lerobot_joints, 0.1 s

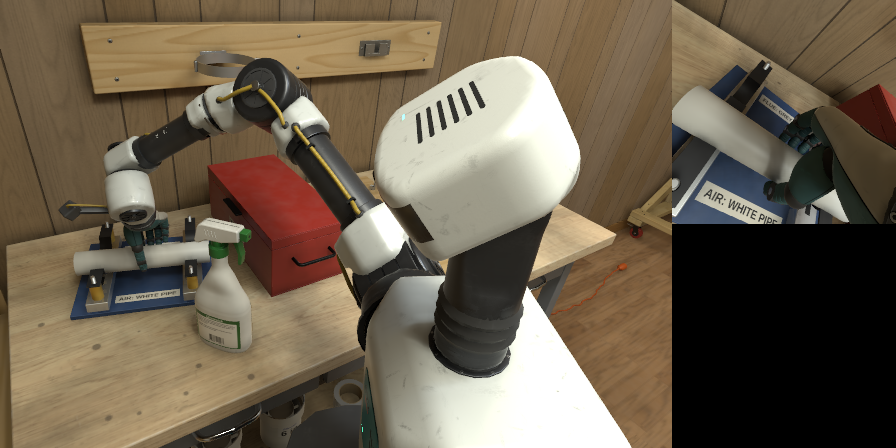R joints -37 135 81 -86 53 -83, 477 -529 75, -2 0 -100, 21 -98 0, 53, tips 15 13 124, 21 80 125, 4 80 125, -12 80 122, -28 82 110. Torso joints 311. Base. Camera 169 259 666, -10 -84 -53, -99 7 8
{"j1.pos": -36.8, "j2.pos": 134.9, "j3.pos": 80.8, "j4.pos": -86.1, "j5.pos": 53.0, "j6.pos": -83.0, "grip.pos": 55, "thumb_x.pos": 14.9, "thumb_y.pos": 12.7, "thumb_z.pos": 124.5, "index_x.pos": 20.7, "index_y.pos": 80.0, "index_z.pos": 125.5, "middle_x.pos": 3.8, "middle_y.pos": 80.5, "middle_z.pos": 125.3, "ring_x.pos": -12.5, "ring_y.pos": 80.2, "ring_z.pos": 121.7, "little_x.pos": -27.7, "little_y.pos": 82.2, "little_z.pos": 109.6, "t1.pos": 311.0, "forward.pos": 0.0, "left.pos": 0.0, "turn_left.pos": 0.0}

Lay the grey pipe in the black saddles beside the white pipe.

{"j1.pos": -33.7, "j2.pos": 134.5, "j3.pos": 81.3, "j4.pos": -85.7, "j5.pos": 55.3, "j6.pos": -84.9, "grip.pos": 56, "thumb_x.pos": 14.9, "thumb_y.pos": 11.7, "thumb_z.pos": 124.5, "index_x.pos": 20.7, "index_y.pos": 82.0, "index_z.pos": 125.5, "middle_x.pos": 3.8, "middle_y.pos": 82.5, "middle_z.pos": 125.3, "ring_x.pos": -12.5, "ring_y.pos": 83.2, "ring_z.pos": 121.7, "little_x.pos": -27.7, "little_y.pos": 85.2, "little_z.pos": 109.6, "t1.pos": 311.0, "forward.pos": -0.1, "left.pos": 0.0, "turn_left.pos": 0.0}
